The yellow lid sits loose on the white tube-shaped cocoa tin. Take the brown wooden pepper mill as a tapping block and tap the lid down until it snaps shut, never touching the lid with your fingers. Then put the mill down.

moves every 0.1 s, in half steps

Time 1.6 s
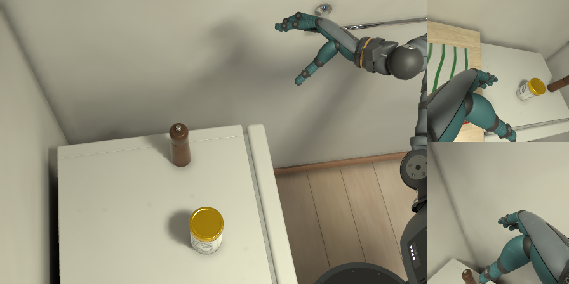C562 R543722417421561494470471591096t515488623i521606624m504606625r487607622l472604602e632739432 L532775298497560580594474523096t515512623i521394624m504394625r487393622l472396602e591788232

R503500498 L503500498
R496510498t500506501i500494501m500494500r500494500l500496502
R486528498t500511501i500489501m500488500r500488500l500491504
R476546498497502500500t500511501i500488501m500488500r500488500
R466562498496502498500t500505500i500495500m500495500r500495500l500496502
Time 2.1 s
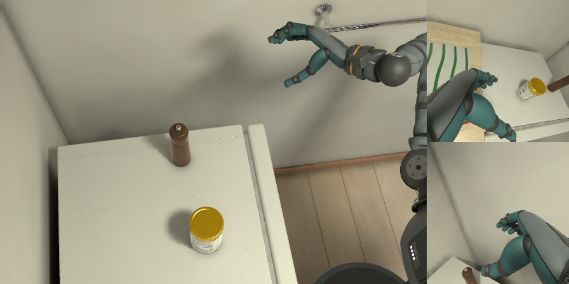C562 R539730417421562493471473592080t515499624i521593626m504594625r488594622l472596606e629741434 L532775297497560580594473523096t515512623i521394624m504394625r487393622l472396602e591788232

R460574498496502498500t500505500i500496500m500495500r500495500l501496502
R458578497495502496500t500506501m500498500
R458578497495504496500t501520500i500491500m500494500
R455580497493504498500t500505500i500498500m500499500
R455580497492504496500t500514499i500492500m500494500e458522505
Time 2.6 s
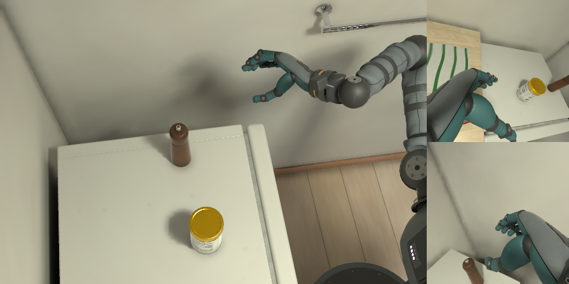C562 R525752416423563492472479594061t516512625i521587626m504590625r488591622l473592608e620749437 L532775297497560580594473523096t515512623i521394624m504394625r487393622l472396602e591788232

R455580497491504495500t499490500i500504500m500501500e452528504
R459570496491504495500e447540503
R468554497492504496500e450544501
R474546500493506498500t500496499e469516499
R474546500493506498500e484468492
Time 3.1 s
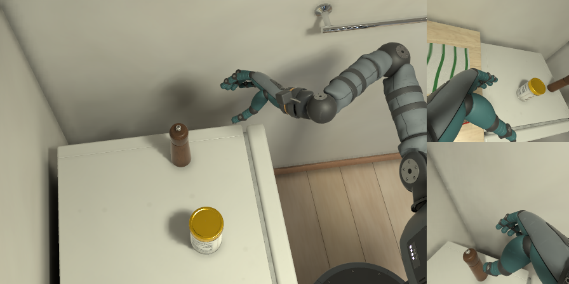C562 R515769416425566490476487596071t515504625i521590626m504590625r488591622l473592608e608756437 L532775298497560580594473523096t515512623i521394624m504394625r487393622l472396602e591788232

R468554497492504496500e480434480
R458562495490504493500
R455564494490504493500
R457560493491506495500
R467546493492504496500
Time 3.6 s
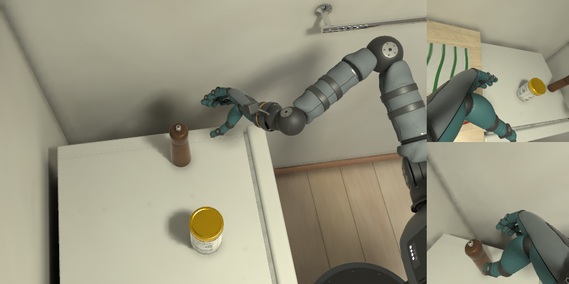C562 R503786415428569488480497598072t515503624i521590626m504590625r488591622l473592608e599743431 L532775297497560580594473523096t515512623i521394624m504394625r487393622l472396602e591788232

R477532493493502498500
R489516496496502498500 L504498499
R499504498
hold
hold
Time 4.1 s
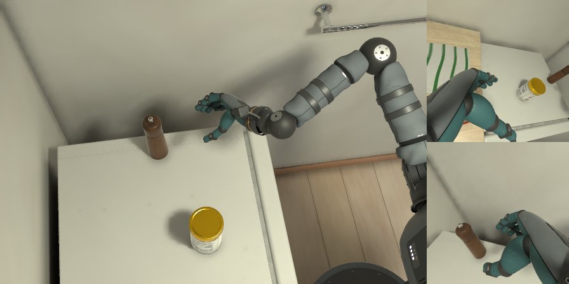C562 R500789414429569486481500598072t515503624i521590626m504590625r488591622l473592608e595741429 L532775298497560580594473523096t515512623i521394624m504394625r487393622l472396602e591788232

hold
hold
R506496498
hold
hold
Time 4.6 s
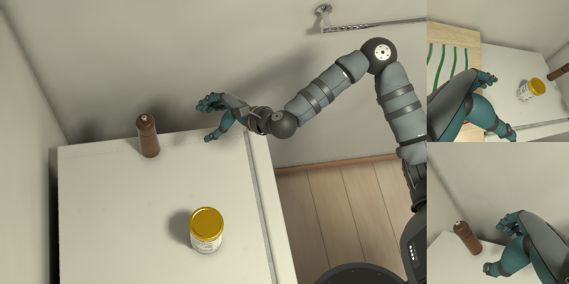C562 R500789414429569486481500598072t515503624i521590626m504590625r488591622l473592608e595741429 L532775298497560580594473523096t515512623i521394624m504394625r487393622l472396602e591788232

hold
hold
R478502507
R449504516
R426510522500500503500
R413518522499500506500
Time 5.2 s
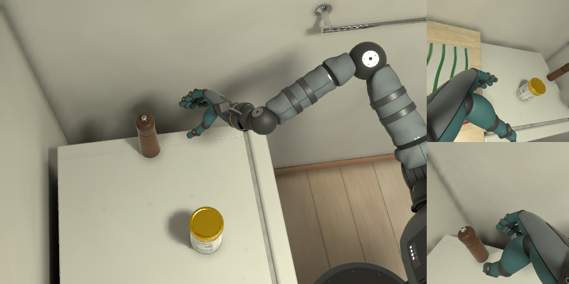C562 R487791418428568486481500598072t515503624i521590626m504590625r488591622l473592608e588739425 L532775297497560580594473523096t515512623i521394624m504394625r487393622l472396602e591788232

R408530515500500507500
R412540507499500506500
R426544499498500504500
R442542494
R461532492
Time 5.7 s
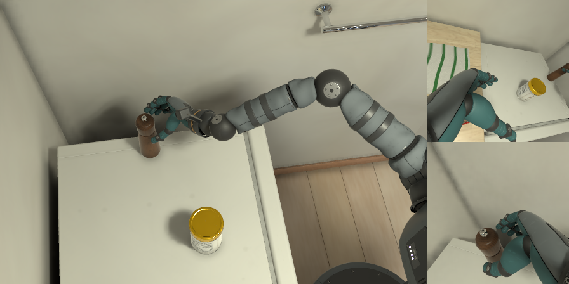C562 R466802419426566485481500598072t515503624i521590626m504590625r488591622l473592608e569746411 L532775297497560580594473523096t515512623i521394624m504394625r487393622l472396602e591788232

R477522493
R491510495
hold
hold
hold
Rt500506500i500496500m500495500r500495500l500491501
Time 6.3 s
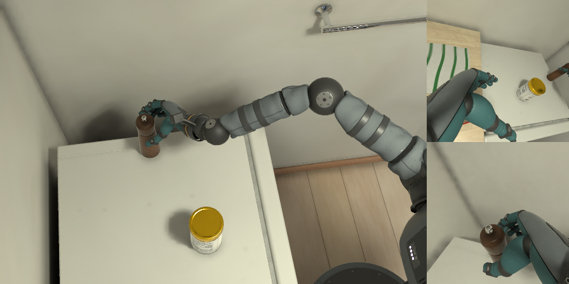C562 R463804418426566486481500598071t515504624i521590626m504590625r488590622l473592608e566749408 L532775297497560580594473523096t515512623i521394624m504394625r487393622l472396602e591788232

hold
Rt500506500i500496500m500495500r500495500l500493501
Rt500505500i500496500m500495500r500495500l500494500
Rt500505500i500496500m500495500r500495500
Rt500504500i500496500m500495500r500495500l500495500
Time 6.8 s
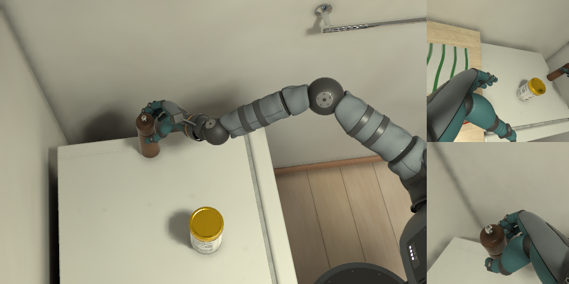C562 R463804418426566486481500598054t515513624i521583626m504581625r488582622l473579609e566749408 L532775297497560580594473523096t515512623i521394624m504394625r487393622l472396602e591788232

Rt500504500i500495500m500495500r500495500l500495500
Rt500504500i500495500m500495500r500495500l500495500
Rt500504500i500495500m500495500r500495500l500495500
Rt500504500i500495500m500495500r500495500l500495500
Rt500504500i500494500m500500499r500495500l500495500
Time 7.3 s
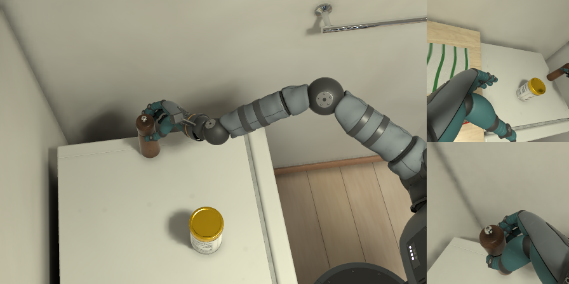C562 R463804418426566486481500598042t515518624i521575626m504575626r488574622l473571609e566749408 L532775298497560580594473523096t515512623i521394624m504394625r487393622l472396602e591788232

Rt500499500i500494500m500501500r500495500l500495500
Rt500501500i500498500m500498500r500496500l500501500
Rt501507499i500497499m500497500
Rt501514498i500495499m500496499
Rt501514498i500494499m500496499
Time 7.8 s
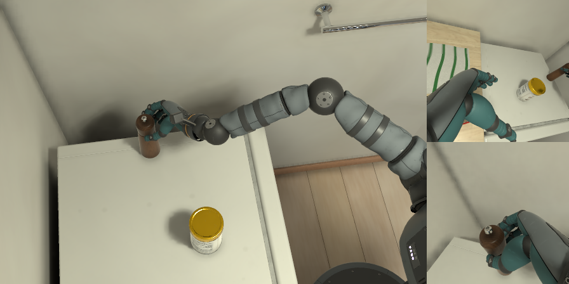C562 R463804418426566486481500598040t515519624i521574626m504575625r488569622l473571609e566749408 L532775298497560580594473523096t515512623i521394624m504394625r487393622l472396602e591788232

Rt501514498i500492499m500495499r500499500
Rt501513498m500494499r500498500l500499500
hold
Rr500497499
hold
R503488498
R505472496
R508450491
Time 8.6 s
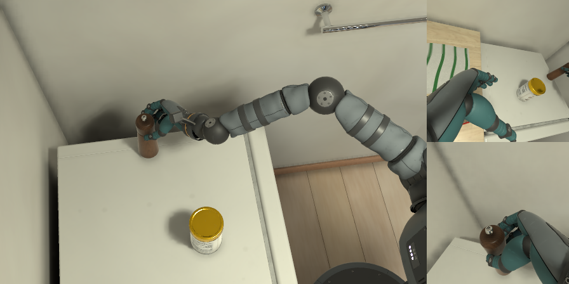C562 R463802418426566486481500598039t515519624i521574626m504574626r487567621l472570609e566747408 L532775298497560580594473523096t515512623i521394624m504394625r487393622l472396602e591788232

R515432483
R524424469501498502500
R533426452500494500500t500513497r500500501
R539432439500492500500
R544440433502490499500
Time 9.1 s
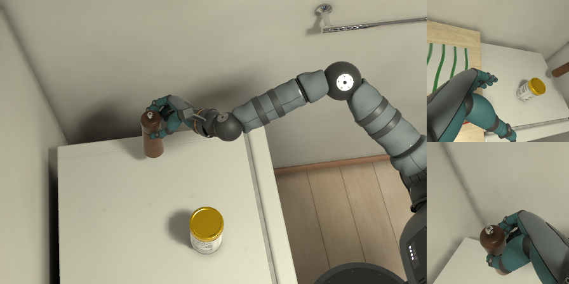C562 R470784408427566483478500597039t515519624i521574626m504574626r487568622l472570609e574737411 L532775298497560580594473523096t515512623i521394624m504394625r487393622l472396602e591788232

R546446429502490499500e522476506
R547448426499488498500
R548452425499486498500
R550456421500486497500e511486501
R550464418502488499500e505490496
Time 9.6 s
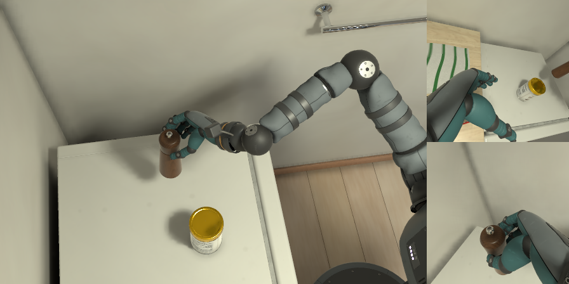C562 R483770388430567476467500594039t514519624i521574626m504574626r487568622l472570609e580730413 L532775297497560580594473523096t515512623i521394624m504394625r487393622l472396602e591788232

R550472418500488500500e503486490
R552480417499488498500e496492488
R554488416500488497500e489496486
R550494421502490499500e484500482
R545498430500492500500e481500479
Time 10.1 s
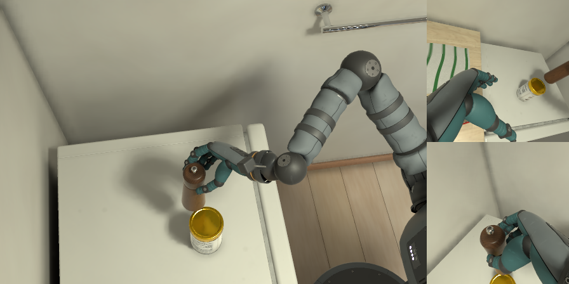C562 R497766365434568469457499590039t514519624i521574626m504574626r487568622l472570609e579728410 L532775297497560580594473523096t515512623i521394624m504394625r487393622l472396602e591788232

R537502443499494498500e479504483
R529502460499496498500e482506486
R519500475
hold
hold
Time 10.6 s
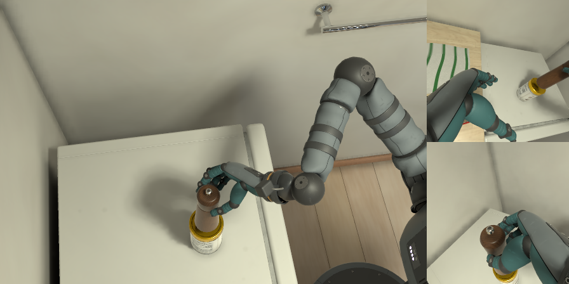C562 R503766355435568467455500589039t514519624i521574626m504574626r487568622l472570609e576728407 L532775297497560580594473523096t515512623i521394624m504394625r487393622l472396602e591788232

hold
hold
hold
hold
R501500502
hold
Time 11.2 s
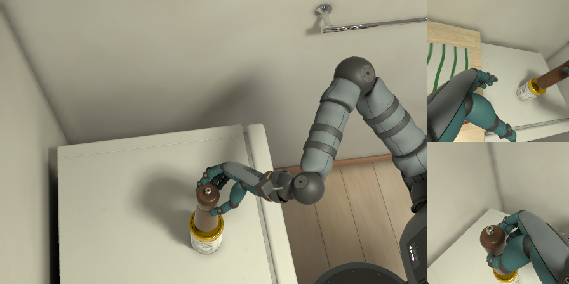C562 R502766355435568467455500589039t514519624i521574626m504574626r487568622l472570609e577728407 L532775297497560580594473523096t515512623i521394624m504394625r487393622l472396602e591788232

R503498500
hold
R503502500t502517497i499490498m500494498r500499499
R501522502502500499500t503529492i499483496m500490497r500498499
R500542503504500495500t505539487i499478494m501487496r501497499
R501544502t504538486r501495499
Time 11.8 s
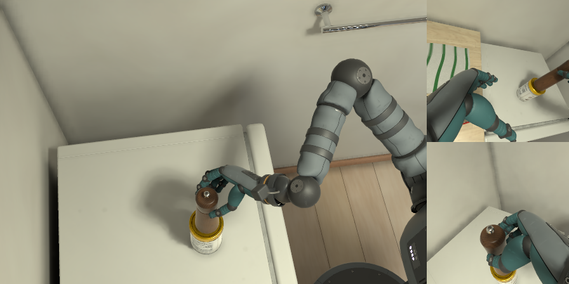C562 R502772356436570468455500589038t516521624i521573626m504574625r488567622l472570609e575729407 L532775297497560580594473523096t515512623i521394624m504394625r487393622l472396602e591788232

R503536500t504539486i499476493m501486496l500498500
R503530500
R501524502t501539486r500495498
R498506501
R500486503
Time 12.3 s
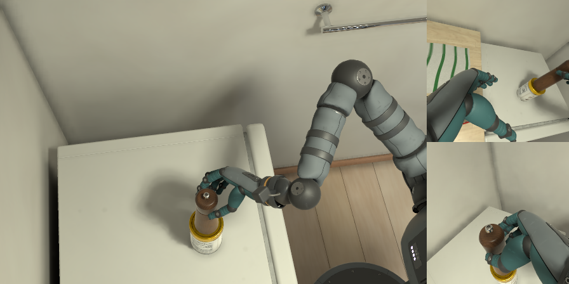C562 R502772356436570468454499589038t518521624i520573626m505573625r487566621l472568609e575730406 L532775297497560580594473523096t515512623i521394624m504394625r487393622l472396602e591788232

R501468502t502539485i500477493m500487496r500496499
R504454499
R507466500
hold
hold
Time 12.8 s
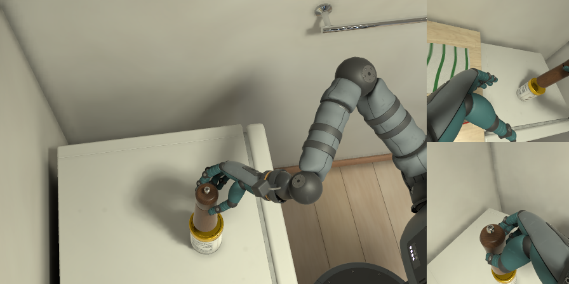C562 R502766356437570468455500589037t517521624i521573626m505573625r487566621l472568609e577727406 L532775297497560580594473523096t515512623i521394624m504394625r487393622l472396602e591788232

hold
R503498500
hold
hold
R504498499
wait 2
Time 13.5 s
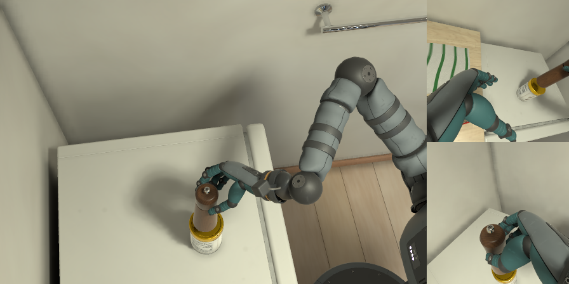C562 R502766355437570468455500589037t517521624i521573626m505573625r487566621l472568609e577727406 L532775297497560580594473523096t515512623i521394624m504394625r487393622l472396602e591788232

hold
R495496519t502533489i499480495m500489497r501498500
R483496541500502500500t502528492i499483496m500490497r501499500
R474496561500506500500t501524494i500485497m500491498e505522526
R468498573500508500500t501521495i500486497m500492498r500499500e504526528
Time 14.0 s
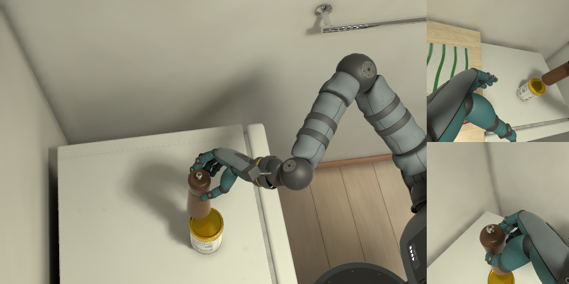C562 R497766365436571470457500590038t518520624i521574626m504573626r488566621l472568609e578730410 L532775297497560580594473523096t515512623i521394624m504394625r487393622l472396602e591788232

R464502581502510499500t500519495i500488497m500493498
R462508585502512499500t500518496
R461516583503514500500t500517496i500489498m500494498
R462526582503514500500t500516497
R464536578502514499500t501516497i500490498
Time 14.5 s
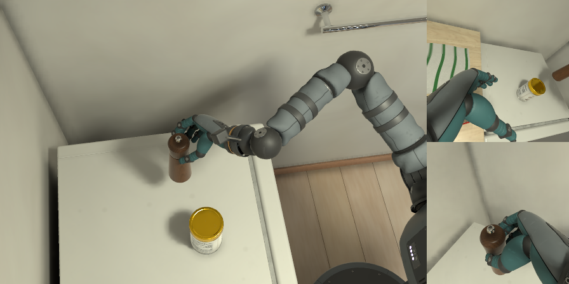C562 R486771389434572478468499595039t517519624i521573626m504573625r488566621l472568609e579736416 L532775297497560580594473523096t515512623i521394624m504394625r487393622l472396602e591788232

R465544575502514499500
R467550571503512500500t501516497r500501500
R468554570502512499500i500491498
R470558566500510500500t501515497m500495499r500499500
R474562561501508502500e480522490
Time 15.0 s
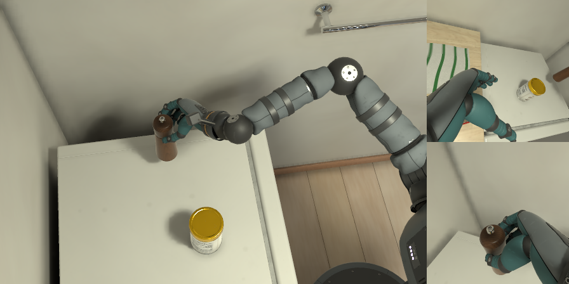C562 R476787409433573486478498598039t517519624i521573625m504573625r488566621l472568609e576743417 L532775298497560580594473523096t515512623i521394624m504394625r487393622l472396602e591788232

R481568547e477518487
R487568533e478516484
R493560518e479518486
R498548507
R503532500
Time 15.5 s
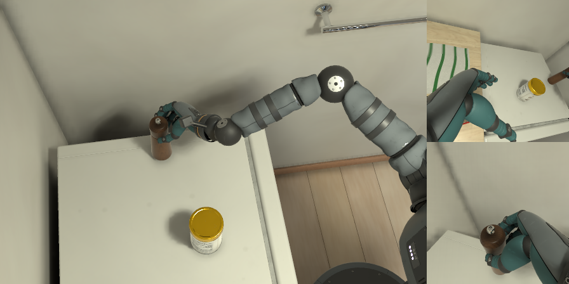C562 R472804416433573487479498598039t517519624i521573625m504573626r488565622l472568609e572748415 L532775298497560580594473523096t515512623i521394624m504394625r487393622l472396602e591788232

R504516499
hold
Ri499491499
R503500498
hold
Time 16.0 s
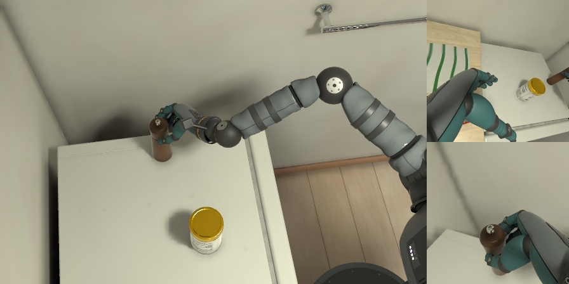C562 R472805416432573487479498598039t518519624i520574626m504573625r488565621l472568609e571748415 L532775297497560580594473523096t515512623i521394624m504394625r487393622l472396602e591788232

Rt500511498i500493499m501496499
Rt500504500i500498500m500499500
R504498499t500499500i500501500m500501500r500501500l500501500
Rt500499500i500502500m500502500r500502500l500502500
Rt500499500i500502500m500502500r500503500l500503500
R508492501t500498500i500502500m500503500r500503500l500503500
R517482502t499495500i500505500m500505500r500507500l500507500
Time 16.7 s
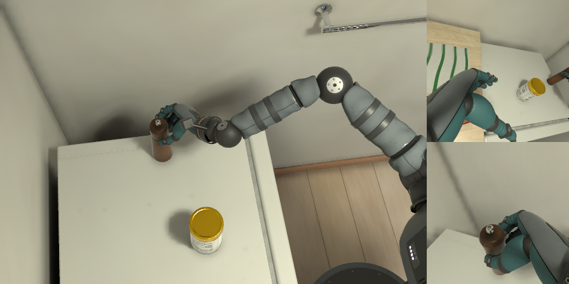C562 R473804416433573487479498598044t518517625i520576626m504576626r488568621l472571609e572748415 L532775297497560580594473523096t515512623i521394624m504394625r487393622l472396602e591788232

R528470504t498491500i500510500m500510500r500513501l500517500
R536460505t498487500i500514500m500514500r500519500l501518500
R549450508t498484500i501515500m500516500r500518501l501516497
R556444510t499485499i501514499m500515499r500519499l500511496
R555444508r500513499l499508497
